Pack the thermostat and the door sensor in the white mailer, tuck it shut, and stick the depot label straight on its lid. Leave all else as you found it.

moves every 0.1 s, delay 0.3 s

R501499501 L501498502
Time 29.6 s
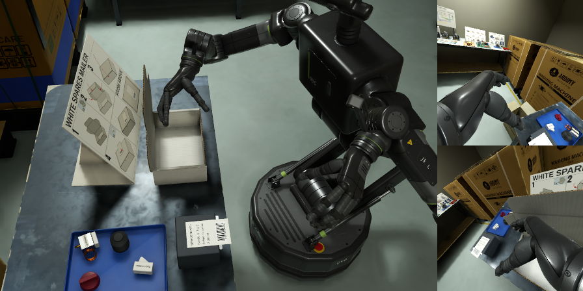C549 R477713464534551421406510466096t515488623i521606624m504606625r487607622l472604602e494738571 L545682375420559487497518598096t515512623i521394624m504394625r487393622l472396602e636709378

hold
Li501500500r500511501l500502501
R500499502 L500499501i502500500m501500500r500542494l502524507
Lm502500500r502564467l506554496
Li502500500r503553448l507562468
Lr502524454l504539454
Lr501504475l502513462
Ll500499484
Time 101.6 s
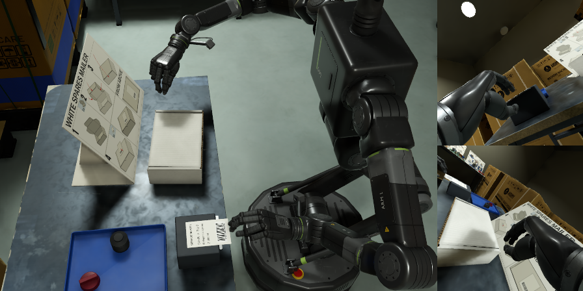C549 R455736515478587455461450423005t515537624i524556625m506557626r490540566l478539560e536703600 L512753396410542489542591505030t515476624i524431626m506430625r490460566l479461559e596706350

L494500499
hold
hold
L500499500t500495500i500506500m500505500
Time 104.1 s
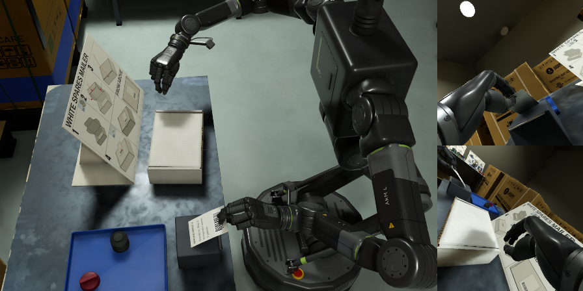C549 R455736515478587455461450423005t515537624i524556625m506557626r490540566l478539560e536703600 L503736395410542489542591505000t515459623i523447625m506448625r491460562l479461556e595697346

L480494541t501486494r500499497l500500498
L479497546
L478499549
L477499549r500499499l500499499e466548535
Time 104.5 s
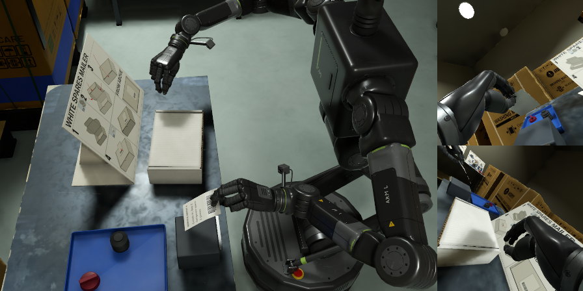C549 R455736515478587455461450423005t515537624i524556625m506557626r490540566l478539560e536703600 L498726403410542489542591505000t515459623i523448625m506448625r490460559l479461554e591700347

L478499549e465541538
L480500550e465536542
L482501549r500499499l500499499e469531542
L483503549501502500500e472526543
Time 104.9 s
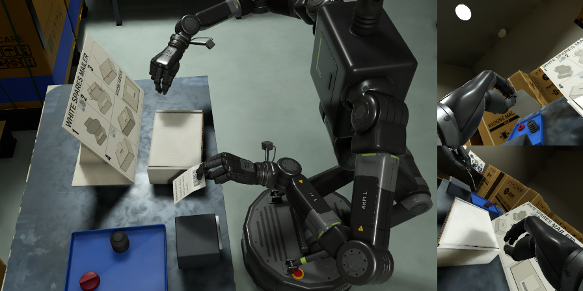C549 R455736515478587455461450423005t515537624i524556625m506557626r490540566l478539560e536703600 L488725423410542489542591505000t515459623i523448625m506448625r490459557l479460552e578722359

L486504549502503500500e475521542
L488505549502504500500e478517541
L489506550502504500500e480514542
L489506550502504500500e482512543
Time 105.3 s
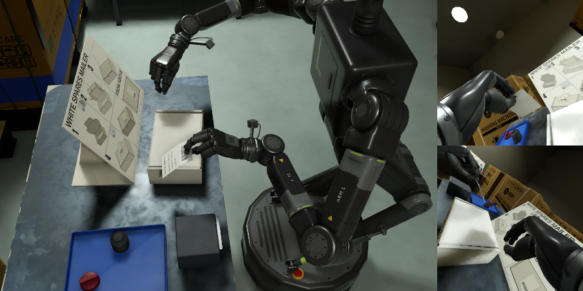C549 R455736515478587455461450423005t515537624i524556625m506557626r490540566l478539560e536703600 L479726445410542490542591505000t515459623i523448625m506448625r490458556l478459551e564736378

L491506546502504500500e485508539
L493505536502503500500e489505531
L496502522e493502519
L499501509
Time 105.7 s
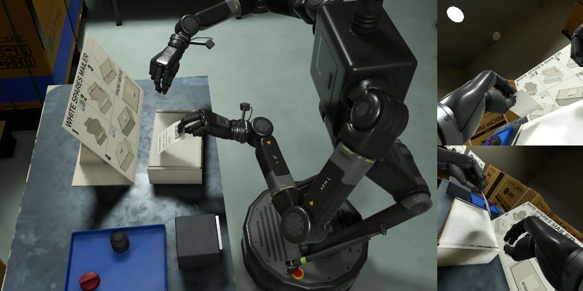C549 R455736515478587455461450423005t515537624i524556625m506557626r490540566l478539560e536703600 L473729467409542496542591505000t515459623i523448625m506448625r490458556l478459551e554742396

hold
hold
hold
hold
